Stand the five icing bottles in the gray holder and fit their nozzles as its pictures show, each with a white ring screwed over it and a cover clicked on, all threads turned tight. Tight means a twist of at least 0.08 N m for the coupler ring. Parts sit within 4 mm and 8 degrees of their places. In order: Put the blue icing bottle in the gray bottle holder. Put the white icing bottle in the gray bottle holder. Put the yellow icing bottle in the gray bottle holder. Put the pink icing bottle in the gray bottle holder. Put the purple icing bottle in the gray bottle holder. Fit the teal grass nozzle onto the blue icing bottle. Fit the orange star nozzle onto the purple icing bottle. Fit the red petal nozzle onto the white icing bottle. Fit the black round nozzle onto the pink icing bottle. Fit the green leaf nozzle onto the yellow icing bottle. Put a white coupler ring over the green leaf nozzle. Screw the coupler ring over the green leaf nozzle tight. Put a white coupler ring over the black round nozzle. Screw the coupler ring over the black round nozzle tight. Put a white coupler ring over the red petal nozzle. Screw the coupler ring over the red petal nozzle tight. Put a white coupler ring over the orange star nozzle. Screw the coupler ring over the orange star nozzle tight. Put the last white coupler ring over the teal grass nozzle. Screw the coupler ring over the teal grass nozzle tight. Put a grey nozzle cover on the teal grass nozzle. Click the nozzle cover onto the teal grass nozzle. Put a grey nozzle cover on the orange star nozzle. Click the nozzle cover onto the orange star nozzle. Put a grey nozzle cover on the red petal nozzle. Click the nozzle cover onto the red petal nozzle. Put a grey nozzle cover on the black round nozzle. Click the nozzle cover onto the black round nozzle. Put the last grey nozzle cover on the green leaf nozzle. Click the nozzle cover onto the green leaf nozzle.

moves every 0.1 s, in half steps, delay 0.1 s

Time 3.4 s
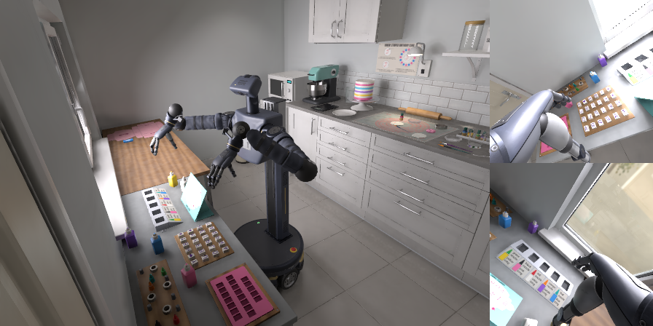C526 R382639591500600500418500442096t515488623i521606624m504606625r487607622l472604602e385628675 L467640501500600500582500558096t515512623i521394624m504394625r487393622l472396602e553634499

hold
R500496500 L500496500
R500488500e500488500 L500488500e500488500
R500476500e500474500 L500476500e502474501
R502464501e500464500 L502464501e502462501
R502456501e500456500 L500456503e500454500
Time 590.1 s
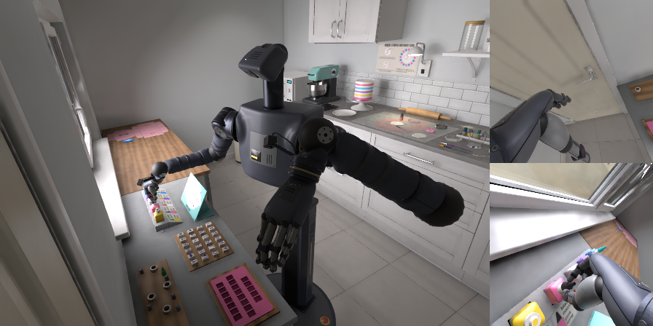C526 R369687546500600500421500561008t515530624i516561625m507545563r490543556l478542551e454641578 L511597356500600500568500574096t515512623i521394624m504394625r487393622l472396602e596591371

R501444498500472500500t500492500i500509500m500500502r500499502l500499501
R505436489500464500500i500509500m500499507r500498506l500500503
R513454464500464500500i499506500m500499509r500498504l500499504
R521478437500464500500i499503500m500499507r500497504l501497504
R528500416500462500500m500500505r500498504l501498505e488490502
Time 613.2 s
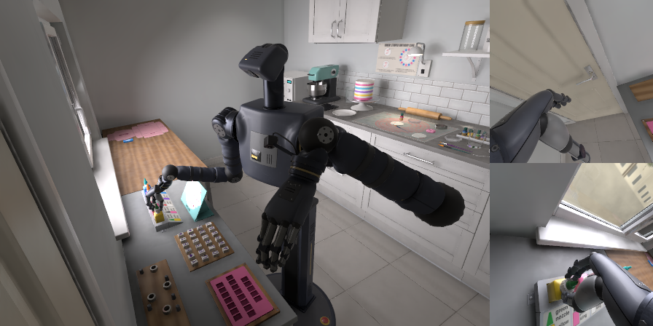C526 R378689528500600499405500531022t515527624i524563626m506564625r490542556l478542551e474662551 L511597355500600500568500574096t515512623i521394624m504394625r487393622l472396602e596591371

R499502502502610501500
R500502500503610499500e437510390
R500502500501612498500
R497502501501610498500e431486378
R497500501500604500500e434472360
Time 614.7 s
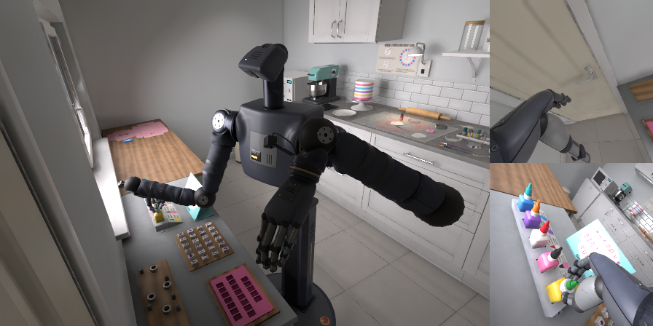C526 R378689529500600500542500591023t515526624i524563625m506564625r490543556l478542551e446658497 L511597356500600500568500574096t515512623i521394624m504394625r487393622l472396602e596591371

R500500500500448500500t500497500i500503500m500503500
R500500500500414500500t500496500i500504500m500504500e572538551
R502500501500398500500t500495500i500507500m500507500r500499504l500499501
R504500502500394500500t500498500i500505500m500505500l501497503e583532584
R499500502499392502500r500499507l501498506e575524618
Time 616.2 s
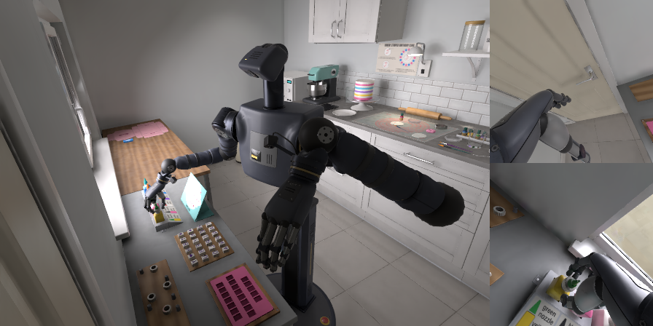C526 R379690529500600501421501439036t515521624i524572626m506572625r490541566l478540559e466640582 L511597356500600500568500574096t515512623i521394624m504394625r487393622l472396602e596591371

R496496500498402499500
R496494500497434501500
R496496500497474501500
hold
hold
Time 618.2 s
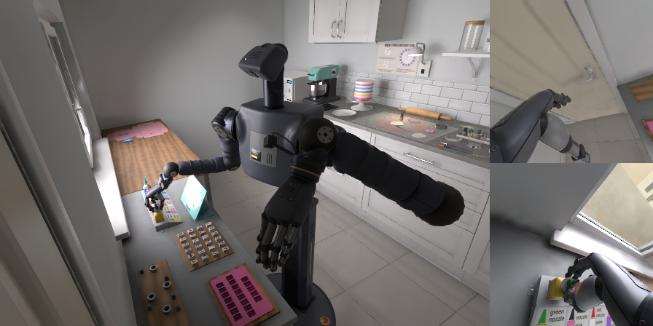C526 R378690529500600500400500491021t514529624i524565625m506566625r491540560l479540554e473655565 L511597356500600500568500574096t515512623i521394624m504394625r487393622l472396602e596591371

R499500497503610499500t503513496i499493498r499501498e460542387
R501500498503610497500t503513497m500494498l500501499e443524401
R499500502501610498500t502512497m500495498l500501499
R498500499501610498500t502513497m500494498r500501499e432504390
R498500499501610498500t502514496l500501499
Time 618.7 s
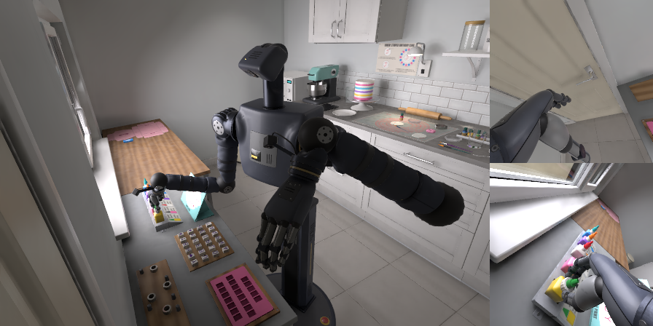C526 R378690529499600499452500588022t515528624i524565625m506565625r490541557l479541552e464666533 L511597356500600500568500574096t515512623i521394624m504394625r487393622l472396602e596591371

R497498501501606498500r500502499e432478361
R498500499501602498500e433460338
R502502494500572496500e448458384
R502500494502530496500t503515496
R502498501501508498500
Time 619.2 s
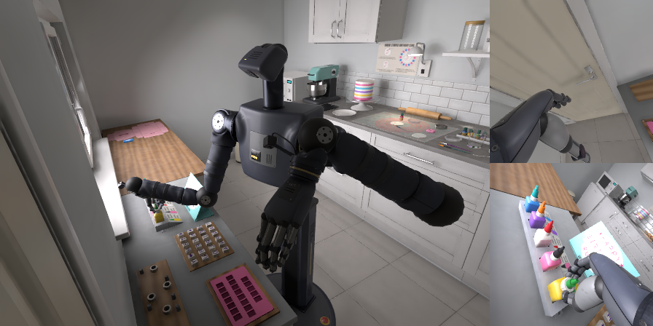C526 R378690528500600500540500592022t515528624i524565625m506566625r490543556l478542551e447659499 L511597355500600500568500574096t515512623i521394624m504394625r487393622l472396602e596591371

hold
hold
R498500499
Rt502510497i499495498m500495498
R500500500500498500500t500503500i500498500m500499500e502498490
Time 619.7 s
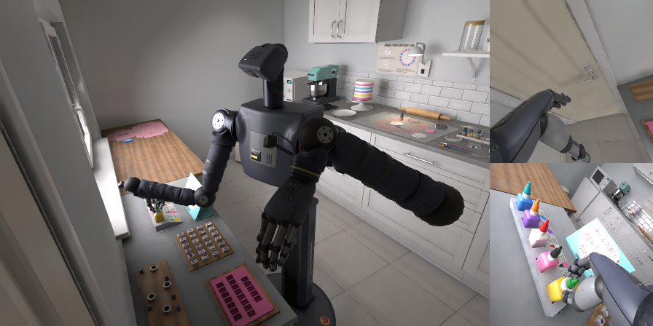C526 R378690528500600500543500590022t515528624i524566625m506566625r490543556l478542551e446658498 L511597356500600500568500574096t515512623i521394624m504394625r487393622l472396602e596591371

R500498500499496502500t500499500i500501500m500501500e505496485
R500498500500492500500t500498500i500502500m500502500e507498488
R500500500500480500500t500497500i500504500m500504500e518506495
R500500500500444500500t500496500i500504500m500504500
R502500501500410500500e575540554
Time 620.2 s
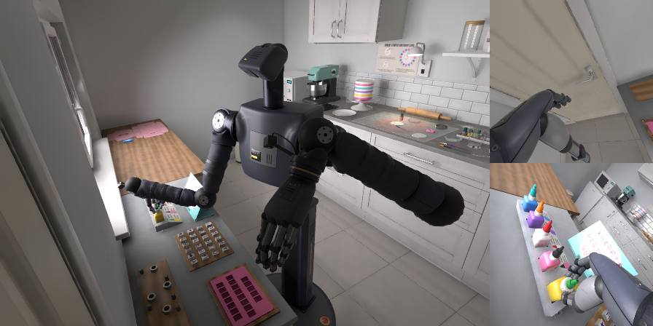C526 R378690528500600500536500593027t515526624i524568625m506568625r490543556l478542551e448658496 L511597356500600500568500574096t515512623i521394624m504394625r487393622l472396602e596591371

R504500502500396500500m500502500r500499501l500499501
R502500501500392500500r500499502e583532584
R499500502499392502500i499501500r500498506l501498505e572522621
R497500503499392502500r500499504l501499504e553504684
R499500502500392500500r500497504l501499506e533474719
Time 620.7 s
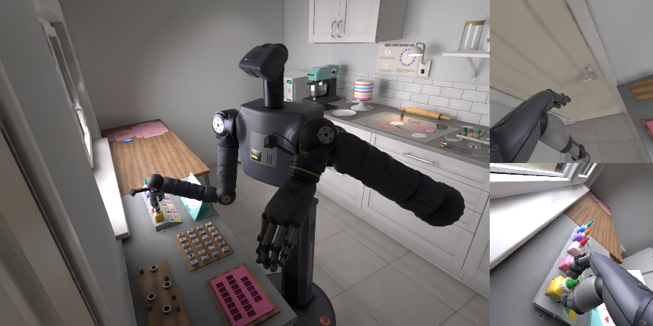C526 R378690528500600500453500588034t515522624i524571625m506572625r490542557l478541552e468667518 L511597356500600500568500574096t515512623i521394624m504394625r487393622l472396602e596591371

R504502500498390499500r500498503
R503502499496390498500r500499503l500499504
R500498500498392499500l500500502
R498498499498392499500r500501502l500500501
R497498503496392498500e459406615
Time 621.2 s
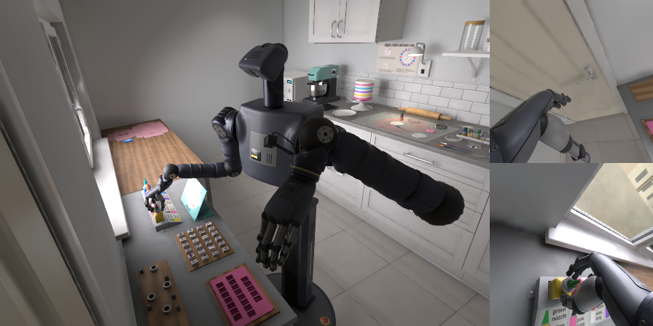C526 R378690528500600501400500504034t515522624i524572625m506572625r490539564l479539559e473655565 L511597356500600500568500574096t515512623i521394624m504394625r487393622l472396602e596591372

R496498505496396500500
R496498505497402501500r500500501e431418564
R497498503498404499500
R496498500498406499500e423460506
R496496500497436501500
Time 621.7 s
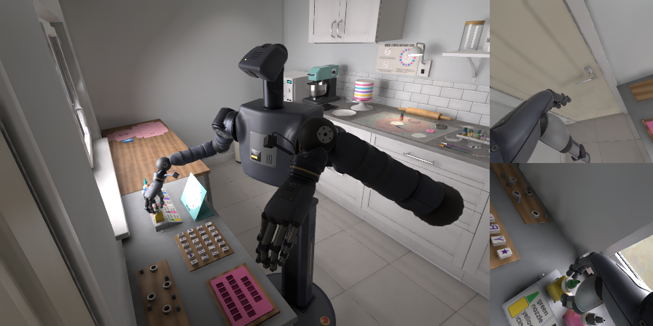C526 R379690529500600501450501413034t515522624i524572625m506572625r490540566l479539559e457632587 L511597356500600500568500574096t515512623i521394624m504394625r487393622l472396602e596592371

R496496500497474501500 L500500500
hold
hold
R502500501t500503500i500498500m500497500
R500502500501502498500t500505500i500495500m500495500
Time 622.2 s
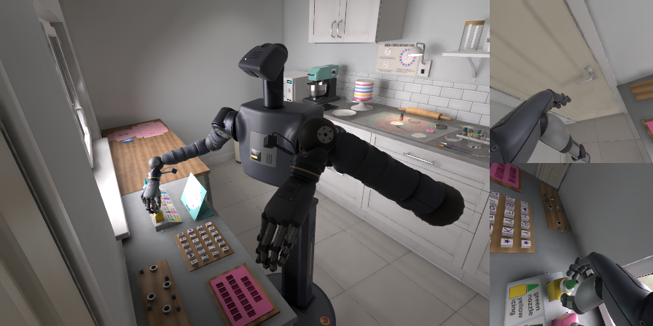C526 R378690529500600500478500403034t515522624i524572625m506572625r490540566l479539559e451630586 L511597356500600500568500574096t515512623i521394624m504394625r487393622l472396602e596591371

R500502500501504498500t500505500m500495500
R500500500500506500500t500505500i500495500m500495500
R502500501500510500500t500502499i500499500m500499499
R502500501500520500500t501514496i499494498m500493497r500501498l500500499
R502500501502550501500t503525492i499489497m500488495r500500497l501500497
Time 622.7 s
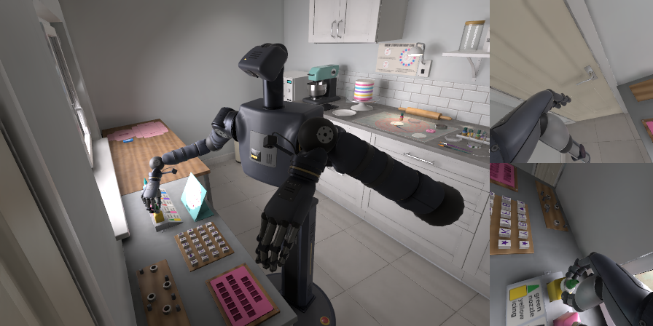C526 R378690529500600500473500404025t515526625i524567625m506567626r490540566l479539559e452631586 L511597356500600500568500574096t515512623i521394624m504394625r487393622l472396602e596591371

R500500500502582501500t503528490i498487496m499487495
R502500501499594502500t504528490i498486496m499486495r500500497e568544484
R502500501499594502500t503527490r500500497l500500498
R500500500500598500500t504524491i498487496m500488495l500500498e558588427
R499500497500604500500t503522493m500489496r500500497l500500498
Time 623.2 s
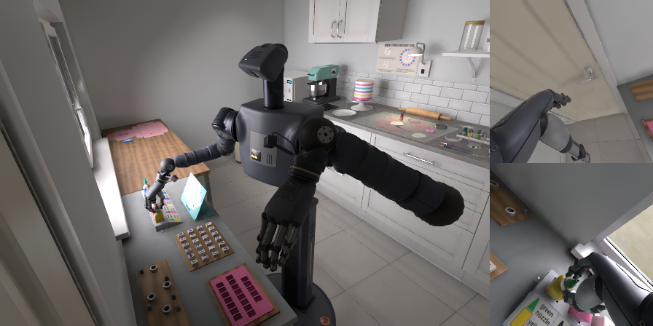C526 R378690529500600500417500445021t514529624i524566625m505565625r490540562l479539556e467640583 L511597356500600500568500574096t515512623i521394624m504394625r487393622l472396602e596591371

R499500497502610501500t503519494i499489497m500490496l501501498
R498500499503610499500t502517495i499490497m500492497r500501497l500501498
R498500499501610498500t502515496i499492498l500501498
R499502497501610498500t502514496m501494498l500501498e461538389
R499502497503610499500t502513496i499493498r499501499e444522404
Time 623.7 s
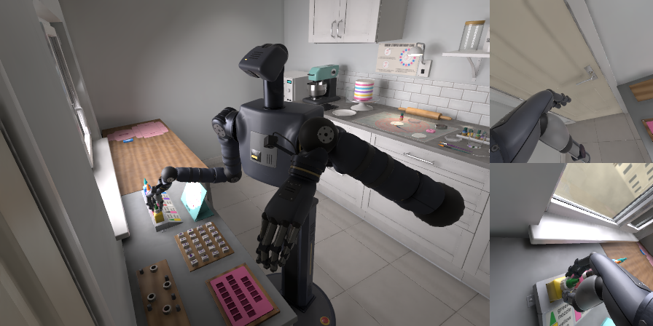C526 R378690529500600500405500533022t515529624i524566625m505565625r491540558l479540553e473663550 L511597356500600500568500574096t515512623i521394624m504394625r487393622l472396602e596591371

R500500500503610499500r499501499l500501499
R500500500501610498500
R498502499501610498500t502516496i498492498m499493497r500501499
R496500498501606498500t502518495i498491498m499492497r500502499e430478371
R498500499501602498500t503519495m499491497e432460350
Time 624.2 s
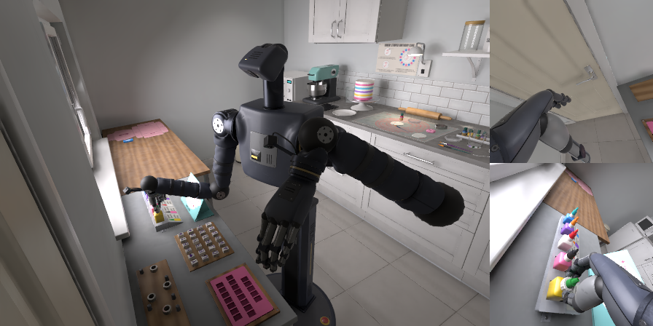C526 R378690529499600500492500600023t515528624i524566625m506565625r490541557l478542551e456665521 L511597355500600500568500574096t515512623i521394624m504394625r487393622l472396602e596591371

R502502496501574498500e447458387
R502502494t503518495m500492497
R501500498501506498500t502513497i499492498m501494498
Rt502509497i499494498m501496498
Rt501508498
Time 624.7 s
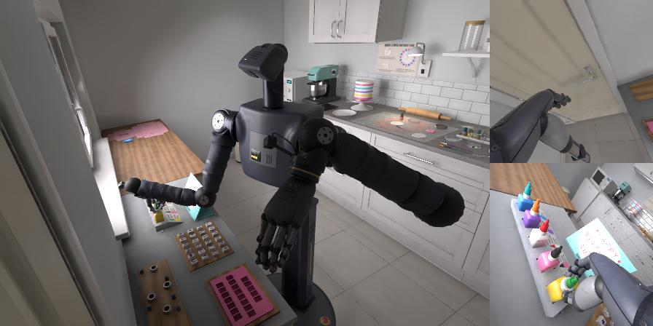C526 R378690528500600501543500590022t515529624i524566625m506565625r490543556l478542551e446659499 L511597355500600500568500574096t515512623i521394624m504394625r487393622l472396602e596591371

Rt501505499i499498499m500498499
R500500500500498500500t500501500i500501500m499500500e501496487
R500500500500494500500t500499500i500502500m499501500e504496482
R500500500500490500500t500498500i500503500m500503500e508500486
R500500500500464500500t500497500i500504500m500504500e531514505
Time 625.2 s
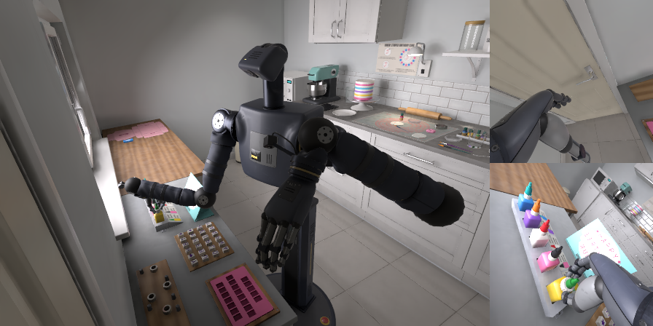C526 R378690528500600500542500591025t515527624i524567625m506566625r490543556l478542551e446658497 L511597355500600500568500574096t515512623i521394624m504394625r487393622l472396602e596591371

R501500503500426500500t500496500m500505500r500498502l500499502e563532541
R502500501500400500500r500497504l501498503
R502500501500392500500m500502500r500498506l501497504e583536580
R502500501500392500500m501501500l500499505e577528599
R499500502500392500500r500500503e563514652
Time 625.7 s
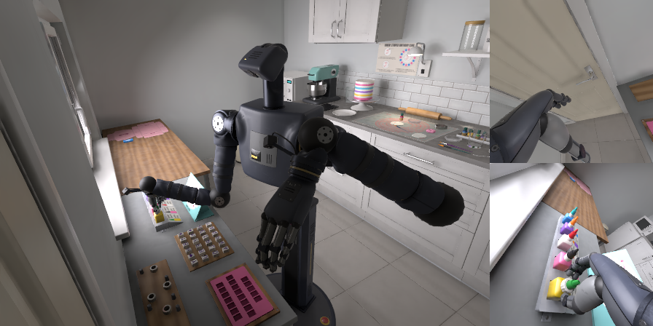C526 R378690529500600500473500596034t515522624i524572625m506572625r490540560l479540554e463666508 L511597356500600500568500574096t515512623i521394624m504394625r487393622l472396602e596591371

R497498503499392502500r500500502l500500503e541486712
R502502501498390499500r500500502e530464701
R504502500497390497500r500500502
R500500500496390498500r500500502l501500501
R498498499497390501500r500500502
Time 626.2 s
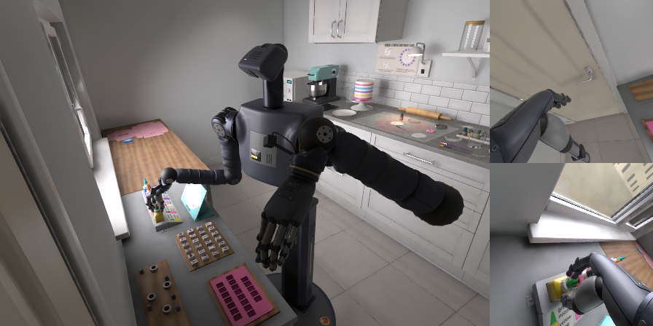C526 R379691529501600501403501525035t515522624i524572625m507572625r490540564l478539559e474661554 L511597356500600500568500574096t515512623i521394624m504394625r487393622l472396602e596591371

R497498501497392501500
R498498504498396499500
R497498503496400498500e433404580
R495498502496402498500
R496498500498402499500e424450515
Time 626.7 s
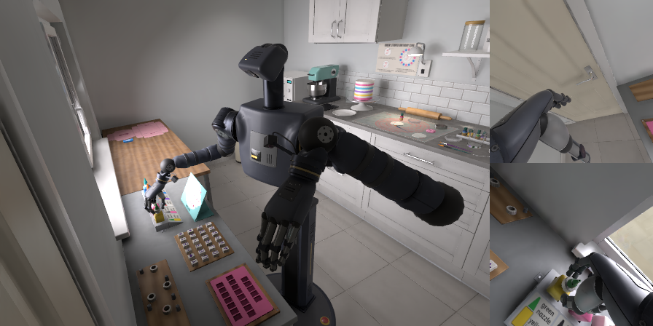C526 R379691529501600501428501430035t515522624i524572625m507572625r490540566l479539559e463636585 L511597356500600500568500574096t515512623i521394624m504394625r487393622l472396602e596591371

R496496500497418501500
R496496500497456501500
hold
R502498501500498500500
hold
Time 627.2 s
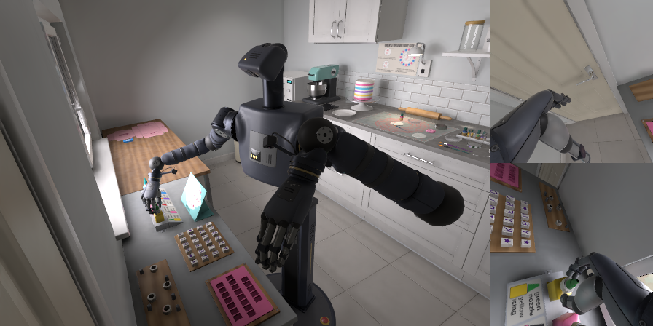C526 R378691529500600500477500403035t515522624i524572625m507572625r490540566l479539559e451629586 L511597355500600500568500574096t515512623i521394624m504394625r487393622l472396602e596591372

R500500500
Rt500505500i500496500m500495500
R499502502500502500500
R500500500500504500500t500505500i500496500m500495500
Rt500504500i500495500m500495500
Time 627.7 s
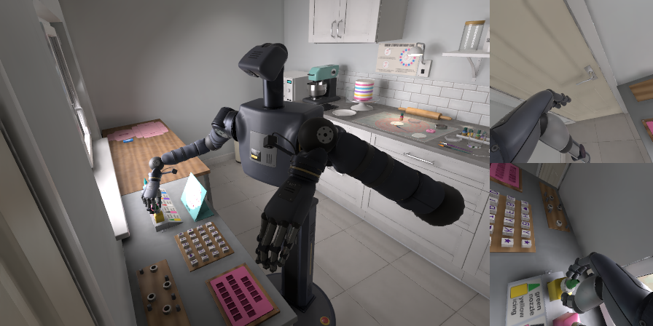C526 R378691529500600500477500403031t515524624i524570625m507570625r490540566l479539559e451630586 L511597356500600500568500574096t515512623i521394624m504394625r487393622l472396602e596591372

R500500500500506500500t500501500
R500500500500512500500t501503499i500499499m500499499
R500500500500524500500t502517495i499494498m499494497r500500498l500500499
R500500500500544500500t503529489i498488496m499488494r500500497l500500497
R502500501500564500500t504533486i498484495m499485493
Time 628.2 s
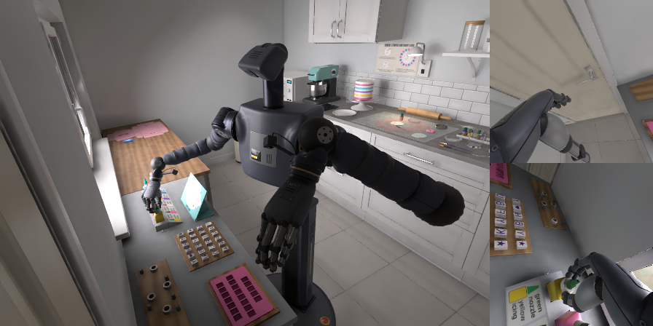C526 R378691529500600500466500406024t515527624i524567625m506566625r490540566l479539559e453630586 L511597355500600500568500574096t515512623i521394624m504394625r487393622l472396602e596591372

R502500501500578500500t504531487m500484493r500500497
R501500498500588500500i497483494r500500497l501501498e560554474
R501500498500596500500t503530488l501501498
R500500500500602500500t503528489i497485495m499486494r500500497l501501498e556598411
R498500499502606501500t503527490i498486496m499486495l500500498
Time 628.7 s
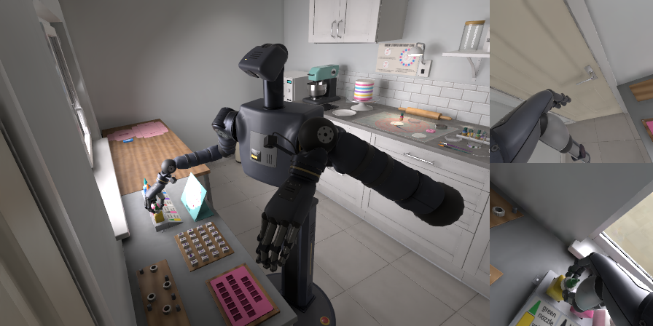C526 R378691529500600500411500455021t515530624i524566625m507565624r490540561l479540555e468642581 L511597356500600500568500574096t515512623i521394624m504394625r487393622l472396602e596591371

R499500497503608499500t503526490m499487495r500501497l500500498
R498500499501608498500t503525491i498487496l500500498
R501500498501610498500t502524491m499488495r500501498l500501498e473550377
R501500498503610499500t502523492i498488496e451530398
R498500499503610499500t502522492r499501499
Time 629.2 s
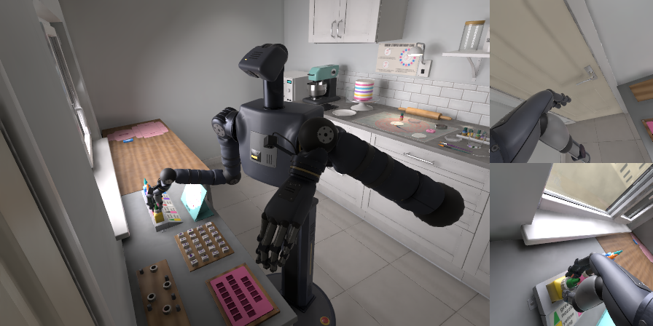C526 R378691529500600499415501553021t515530624i524566625m506565625r490541557l479540552e471663548 L511597355500600500568500574096t515512623i521394624m504394625r487393622l472396602e596591371

R498500499501610498500m500489496l500501499e434510391
R501500498501608498500
R500500500501590498500t503522493r500501499
R500498500501568498500e456486411
R500500500501540498500t508522493i498490497r500501499
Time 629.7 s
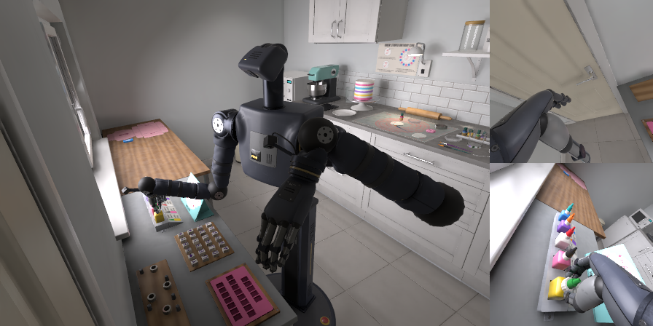C526 R378691528499600500497500600021t511529623i524565625m506566625r490542556l478542551e455665521 L511597355500600500568500574096t515512623i521394624m504394625r487393622l472396602e596591371

R501500498501514498500e489494471
Rt510523493
hold
R502498501500504500500t509523493
R499498502500528500500e482488455
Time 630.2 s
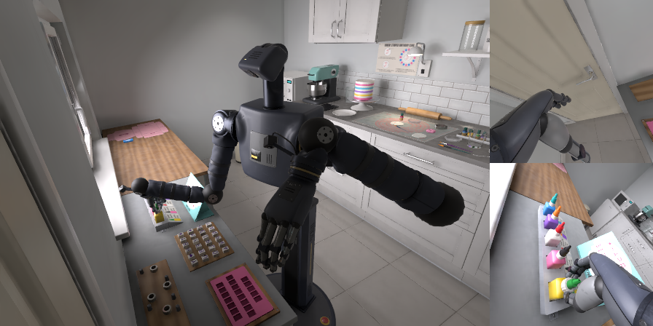C526 R378691528500600500514500599022t511529624i524565625m507566625r490543556l478542551e452664512 L511597356500600500568500574096t515512623i521394624m504394625r487393622l472396602e596591371

R499500502500556500500e460468411
R501500498500548500500t511523493i498492498e466470428
Rt513522493
hold
R501500503500502500500t514521494
